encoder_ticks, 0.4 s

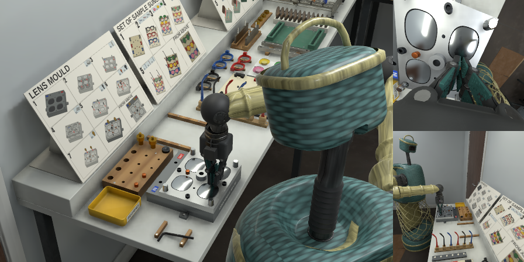R joints 100 46 78 121 -87 -82 126, 637 -129 77, 0 0 -100, -79 -61 0, 4. Torso joints 586. Base. Camera -404 477 1115, 72 -37 -59, -47 -88 -1
3188,2576,2934,3419,1060,1112,3477,4,586,0,0,2048

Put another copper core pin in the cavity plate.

3187,2576,2934,3419,1059,1113,3477,16,586,0,0,2048
